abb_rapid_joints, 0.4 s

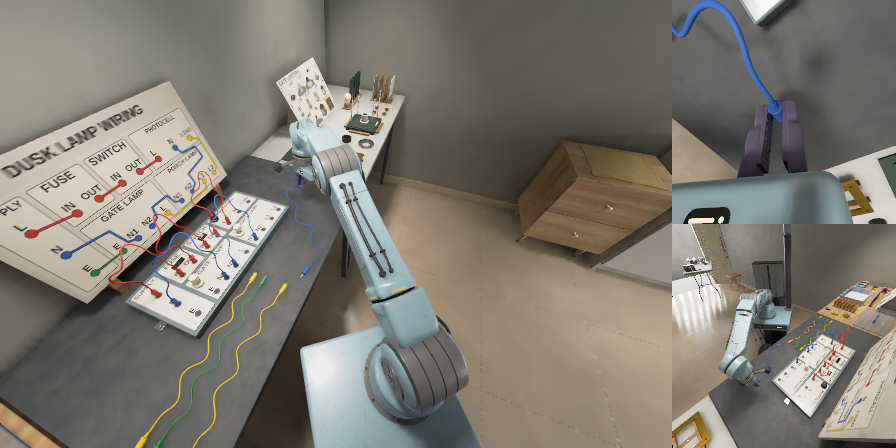R joints -8 65 -5 46 -10 92 31, 730 118 82, -13 21 -97, 84 54 0, 11. Torso joints 494. Base. Camera 14 165 678, 63 -17 -76, -26 -97 0
MoveAbsJ [-8.0,64.7,-4.8,45.6,-9.8,91.9,31.0], vmax, fine, tool0;
g_MoveTo 11.3;
Set_torso [493.9];
Set_base [0.0,0.0,0.0];

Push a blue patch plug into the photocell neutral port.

MoveAbsJ [-8.2,68.2,0.5,40.1,-1.3,98.2,37.3], vmax, fine, tool0;
g_MoveTo 0.0;
Set_base [-0.2,-0.1,0.0];
